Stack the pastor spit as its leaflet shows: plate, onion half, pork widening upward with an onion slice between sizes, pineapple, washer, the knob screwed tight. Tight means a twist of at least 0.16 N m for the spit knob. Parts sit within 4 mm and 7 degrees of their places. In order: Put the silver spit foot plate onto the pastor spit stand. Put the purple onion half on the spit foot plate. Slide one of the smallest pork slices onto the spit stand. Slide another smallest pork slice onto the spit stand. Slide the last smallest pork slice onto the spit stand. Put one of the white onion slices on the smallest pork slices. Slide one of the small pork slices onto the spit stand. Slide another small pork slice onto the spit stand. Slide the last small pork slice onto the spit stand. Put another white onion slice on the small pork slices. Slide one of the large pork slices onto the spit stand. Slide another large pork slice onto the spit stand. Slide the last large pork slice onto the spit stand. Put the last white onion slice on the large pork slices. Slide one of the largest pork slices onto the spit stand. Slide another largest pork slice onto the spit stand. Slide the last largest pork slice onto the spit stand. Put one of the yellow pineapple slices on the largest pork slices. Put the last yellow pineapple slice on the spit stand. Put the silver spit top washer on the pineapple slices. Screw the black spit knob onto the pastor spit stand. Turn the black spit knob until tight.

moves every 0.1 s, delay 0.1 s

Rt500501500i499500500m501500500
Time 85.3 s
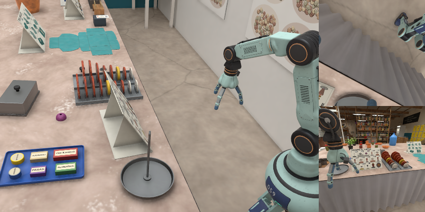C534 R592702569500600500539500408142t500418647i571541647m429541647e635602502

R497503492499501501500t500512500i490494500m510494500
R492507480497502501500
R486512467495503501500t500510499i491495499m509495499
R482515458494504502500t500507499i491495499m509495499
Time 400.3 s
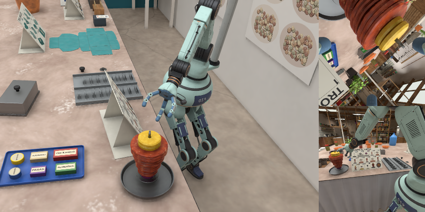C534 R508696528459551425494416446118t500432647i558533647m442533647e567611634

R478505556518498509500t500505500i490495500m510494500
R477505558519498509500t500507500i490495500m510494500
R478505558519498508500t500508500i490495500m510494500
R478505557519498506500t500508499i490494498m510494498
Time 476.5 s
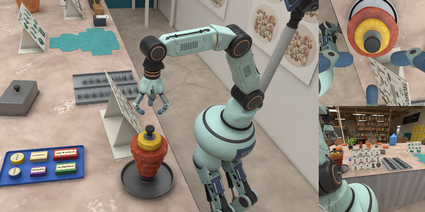C534 R502668491501600500410501545056t500464637i532518637m469518637e579611530

done
